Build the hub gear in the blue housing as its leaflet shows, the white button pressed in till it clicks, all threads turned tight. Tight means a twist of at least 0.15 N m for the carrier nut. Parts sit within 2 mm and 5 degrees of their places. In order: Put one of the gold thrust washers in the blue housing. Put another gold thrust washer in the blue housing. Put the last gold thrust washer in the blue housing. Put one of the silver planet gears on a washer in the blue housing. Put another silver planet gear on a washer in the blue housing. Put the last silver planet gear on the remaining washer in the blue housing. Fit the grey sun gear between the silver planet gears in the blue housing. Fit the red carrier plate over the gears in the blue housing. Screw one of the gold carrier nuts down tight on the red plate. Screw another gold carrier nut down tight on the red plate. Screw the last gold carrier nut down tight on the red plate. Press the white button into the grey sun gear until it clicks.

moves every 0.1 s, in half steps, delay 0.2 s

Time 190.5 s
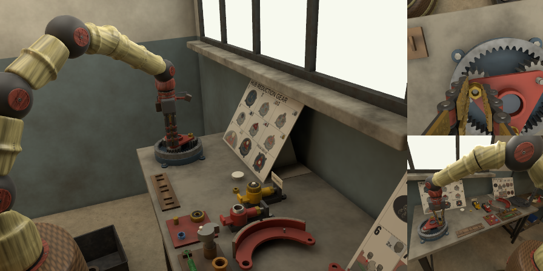C523 R459633558500600501481499598018e409520475

R500496498500546500500
R500496498500594498500
R500496498500620498500
R500496498500620498500
R499496498502620500500
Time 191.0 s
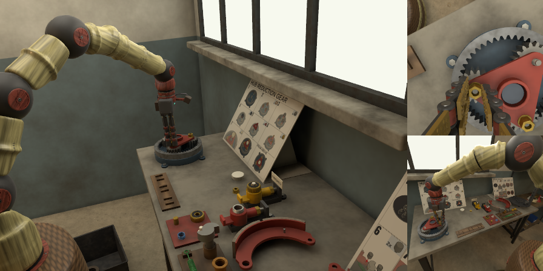C523 R458633559500600501531499595018e409520475

R499496496502620500500
R499496496500622500500
R499496496500622500500
R499496496500620500500
R499496496500620500500
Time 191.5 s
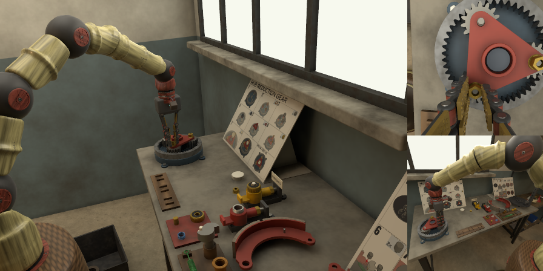C523 R459633559500600501598499521018e409520475

R499496496500622500500
R497496495500622500500
R497496495500620500500
R497496495500620500500
R497496495500622500500
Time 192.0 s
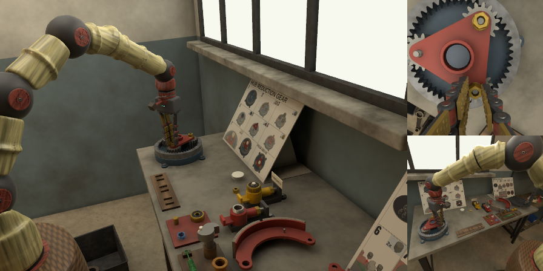C523 R459633559500600501567501426018e409520475

R497496497500616500500
R497496497500588500500
R497496497500560500500
R497496497500542500500
R497496497500538500500
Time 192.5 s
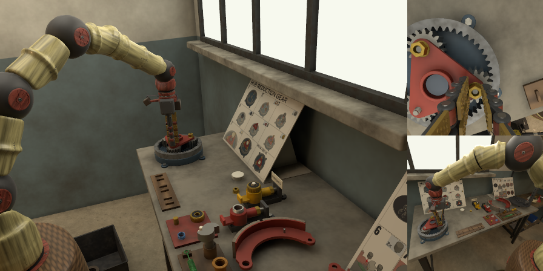C523 R459633558500600501489501401018e409520475

R497496497500538500500
R497496497500538500500
R497496497500538500500
R499496498500492500500
hold
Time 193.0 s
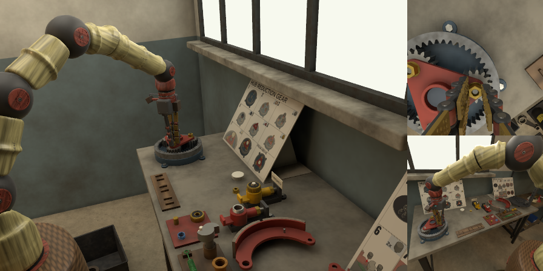C523 R459633558501600501458501409018e409520475

hold
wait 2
R500496498500498500510
R500496498500498500508
hold
hold
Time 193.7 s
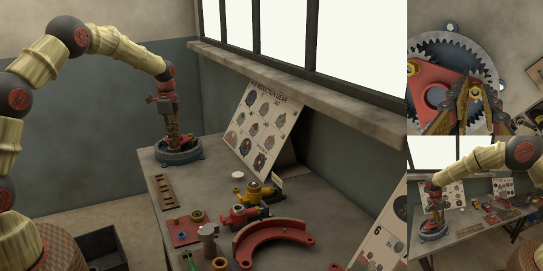C523 R459633559501600501466501406019e409520475

hold
R499496496
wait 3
R501470496500498500509
R504444491500494500500
R524430471502486500500
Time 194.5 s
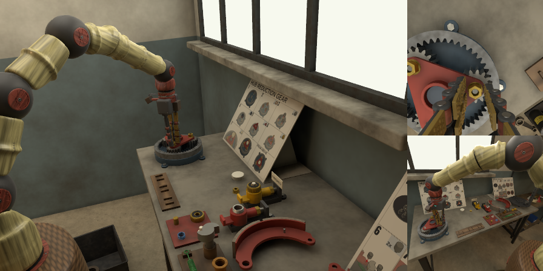C523 R459633558501600501466501406026e409520475

R543442445500474500500
R570464418500462502500
R586484402500454502500
R595498390500448502500
R595498390500448500500
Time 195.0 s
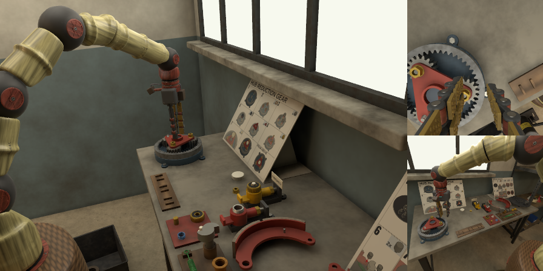C523 R469621547500600501487501401035e412513464

R594498389498446500500
R594498389498446500500
R595498390498446500500
R595500390500448500500
R595506392500448500500
